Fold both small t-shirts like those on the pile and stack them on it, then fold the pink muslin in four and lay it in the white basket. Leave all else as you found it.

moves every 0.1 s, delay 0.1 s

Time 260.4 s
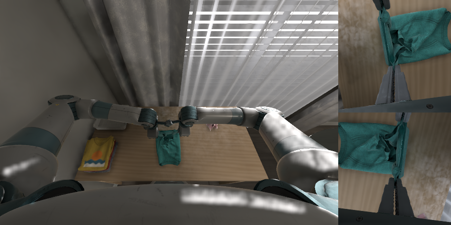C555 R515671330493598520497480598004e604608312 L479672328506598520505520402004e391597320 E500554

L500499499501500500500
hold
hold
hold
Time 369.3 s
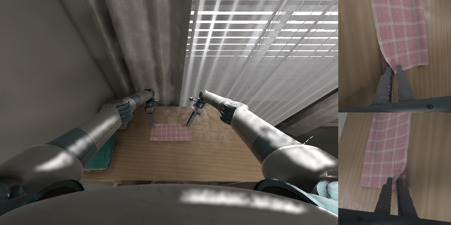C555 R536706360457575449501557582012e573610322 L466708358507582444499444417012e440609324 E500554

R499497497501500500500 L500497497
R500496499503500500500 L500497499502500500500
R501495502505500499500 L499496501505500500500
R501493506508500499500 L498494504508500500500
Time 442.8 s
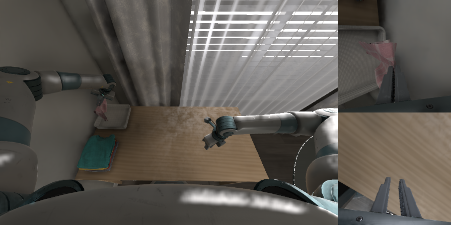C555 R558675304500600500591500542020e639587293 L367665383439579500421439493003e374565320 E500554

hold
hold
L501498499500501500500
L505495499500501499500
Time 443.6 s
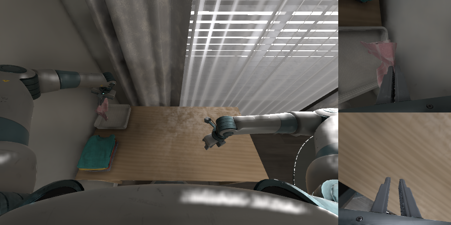C555 R558675304500600500591500542020e639587293 L372663383442581501419442496003e374563320 E500554

L534486499498503492500
L536490499498503492500
L537494499498503492500
L537496499498503493500
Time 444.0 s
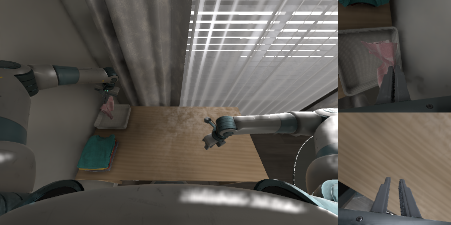C555 R558675304500600500591500542020e639587293 L384659383450586501414450500003e374560320 E500554

L537498499498503493500e512498509
L538498499498504494500
L538499498498504494500
L537499498499504494500
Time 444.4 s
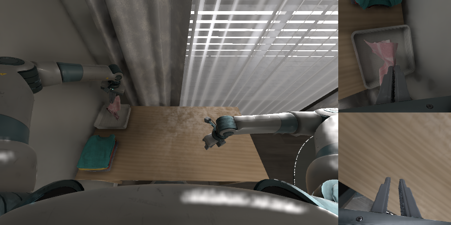C555 R558674304500600500591500542020e639587293 L398657382457590501410457506003e378558323 E500554

L537499498499503494500
L537501498498504493500
L536504499498504493500
L532512499498504493500
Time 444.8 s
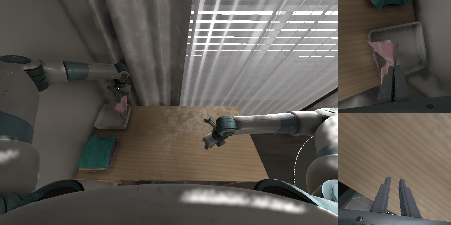C555 R558674304500600500591500542020e639587293 L409658382463593501407463510003e381559325 E500554

L525520499499503494500
L515527499499503495500
L505529499500502495500
L491525499500501496500
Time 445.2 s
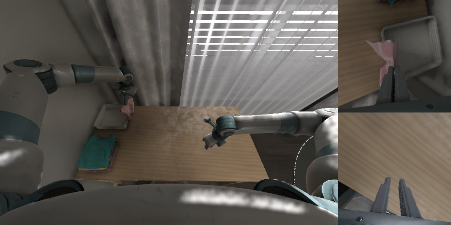C555 R558675304500600500591500542020e639587293 L418666382470595500406471514003e384565326 E500554

L478519499501500496500
L470513499501499497500
L466511498501499497500
L466510499500499497500
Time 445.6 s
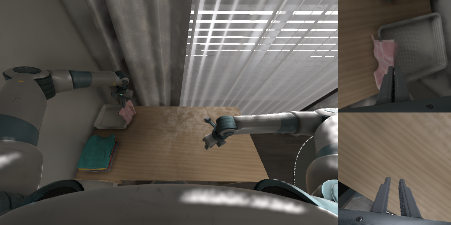C555 R558674304500600500591500542020e639587293 L411672382474597500404474514003e381567324 E500554

L466511499500499497500
L468513499501498497500
L469514499501498497500
L469514499501497496500
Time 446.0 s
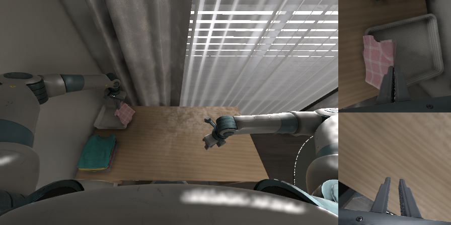C555 R558674304500600500591500542020e639587293 L399677382478597500403478512003e375569319 E500554

L470514499501497496500
L474512499501498497500
L480509499501499498500
L489505499501499499500
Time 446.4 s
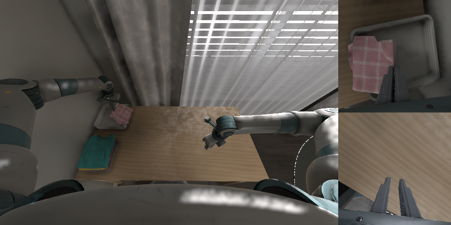C555 R558674304500600500591500542020e639587293 L389682383482598500402482509003e370572315 E500554

hold
hold
L500498499
hold
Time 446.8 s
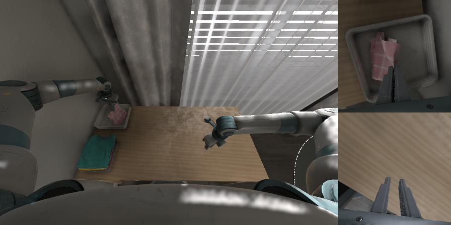C555 R558674304500600500591500542020e639587293 L387683383482598501402482508003e369573314 E500554

hold
hold
hold
hold
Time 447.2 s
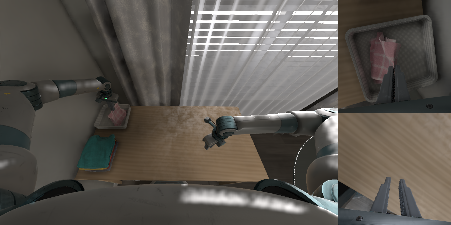C555 R558674304500600500591500542020e639587293 L387683383482598501402482508003e369573314 E500554

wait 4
L497501499500499499500
L494504499500498499500
L489507500500497498500
L485510501500496498500
L483512501501495498500
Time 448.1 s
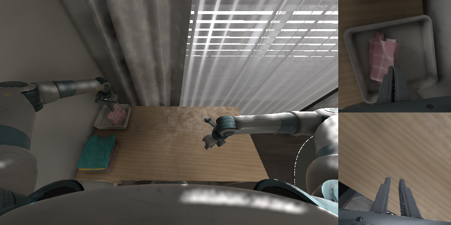C555 R558674304500600500591500542020e639587293 L385684383483599500402483506003e369574314 E500554

L483513500501494498500
L483512500501494498500
L483512500501494498500
L484514500501494497500
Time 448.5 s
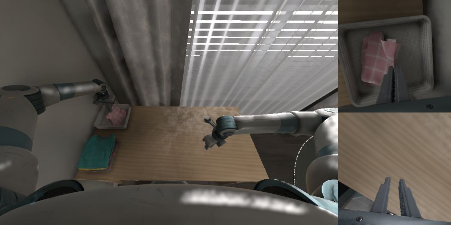C555 R558674304500600500591500542020e639587293 L379689383486599500401486499003e369578313 E500554

L485514500501495497500
L485515500501495497500
L485515500501495497500
L486515499501495497500
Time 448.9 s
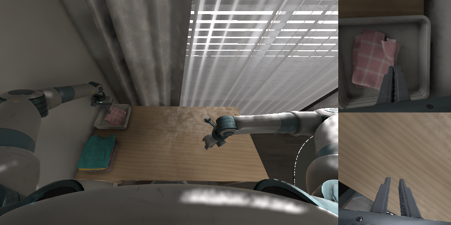C555 R558674304500600500591500542020e639587293 L374694384490599499401490493003e370582312 E500554

L487515499501496497500
L489512499501496497500
L492510499
L495505499501498499500
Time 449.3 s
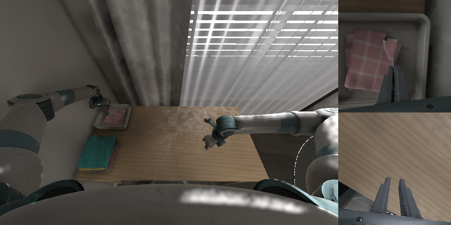C555 R558674304500600500591500542020e639587293 L369700384494600499401494487003e372587312 E500554

hold
hold
hold
L501498499500500499519
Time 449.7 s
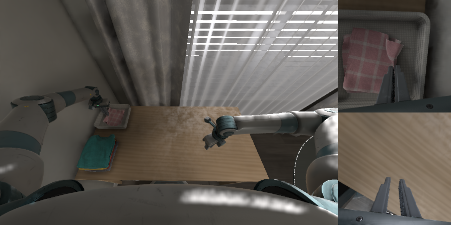C555 R558674304500600500591500542020e639587293 L368701384495600500401495485003e372588311 E500554

hold
hold
hold
L500498498
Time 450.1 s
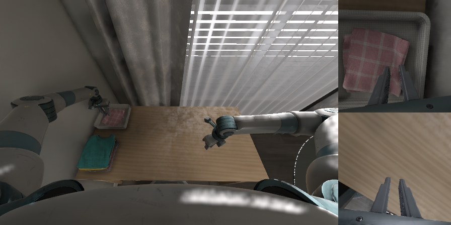C555 R558674304500600500591500542020e639587293 L368701384495600500401496485022e372588311 E500554

L498494499500500501500
L497489499500500502500
L497482499500500503500e497486502
L498476498500500504500
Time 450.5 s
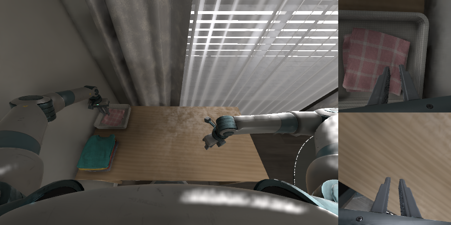C555 R558674304500600500591500542020e639587293 L367700384495600500401495485022e372587311 E500554

L501472498500500505500
L504472497500500505500
L505476497500500504500
L504481497499500503500
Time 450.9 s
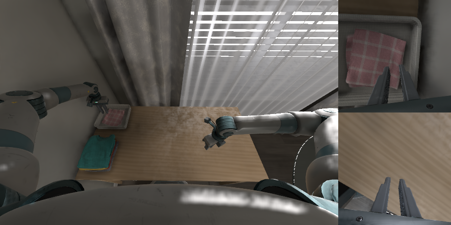C555 R558675304500600500591500542020e639587293 L367692384489599500402489485022e368581311 E500554

L503488498
hold
L501498498
hold
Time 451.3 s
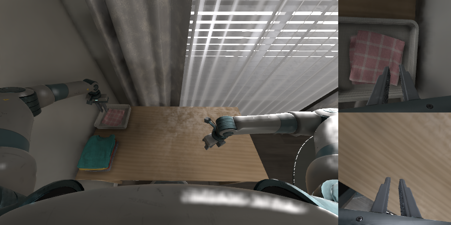C555 R558675304500600500591500542020e639587293 L368688384487599500402487486022e366577311 E500554

hold
L504499497501501503500
L509500494502502506493
L515501490503503510500
L518503485504504513493
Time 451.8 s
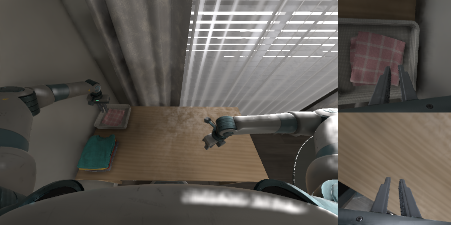C555 R558675304500600500591500542020e639587293 L370688382482598501402483487015e366577310 E500554

L520505483505505514500
L520506481505506514500
L520507481505507512500
L519509480506508511496
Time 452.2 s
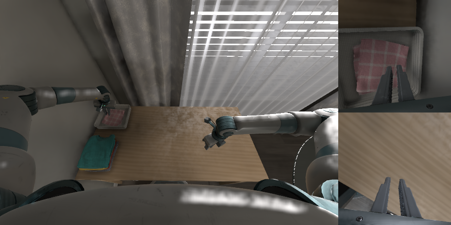C555 R558675304500600500591500542020e639587293 L376690377467594508406467491011e366575311 E500554

L517511480506509509500
L516512479506510508500
L515512479506509508500
L514513479506508507495
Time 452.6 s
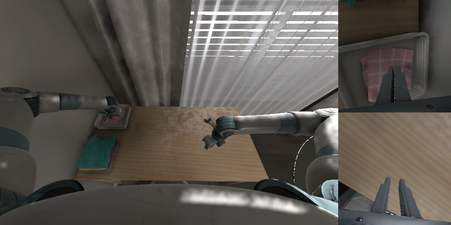C555 R558675304500600500591500542020e639587294 L383695369457588520410456499004e367578310 E500554

L513512482505507506500
L510509486503506504500
hold
hold
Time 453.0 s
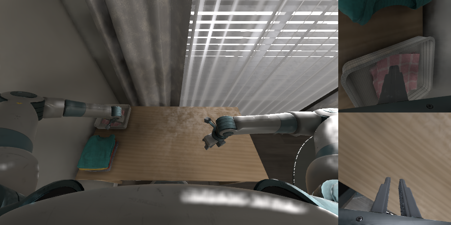C555 R558675305500600500591500542020e639587294 L386698364454584528413451504000e368582310 E500554

hold
hold
L500499499
hold
L499499499
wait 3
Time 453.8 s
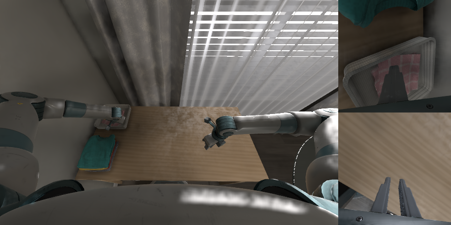C555 R558675305500600500591500542020e639587294 L386698364454584528413451504000e367582310 E500554

hold
L500500499
L500502498
L500504498
L501505498
L501505498
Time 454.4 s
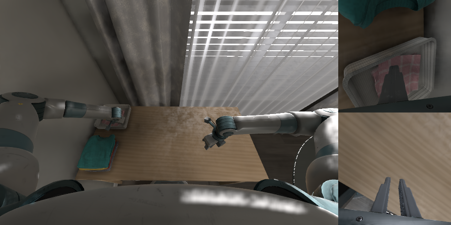C555 R558675305500600500591500542020e639587294 L386699364454584528413451504000e368583310 E500554

L500505498501500501500
L500505498
L500506498
L500506499
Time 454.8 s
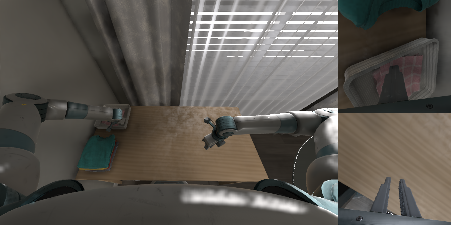C555 R558675305500600500591500542020e639587294 L386701363453584528413450504000e369584310 E500554

L500506499
L500505499
L500505499
L500506499
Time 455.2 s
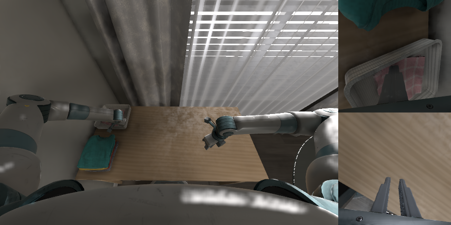C555 R558675305500600500591500542020e639587294 L386704363453584528413450504000e369586310 E500554

L500506499
L500506499
L500505499
L501505499e506503504
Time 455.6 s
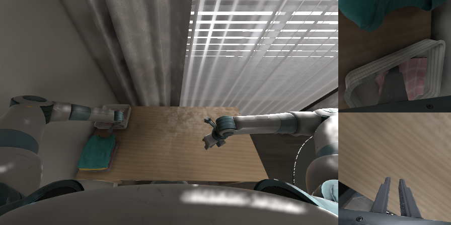C555 R558675305500600500591500542020e639587294 L386706363453584528413450504000e370587310 E500554

L500505499
L500505499
L500499499
hold
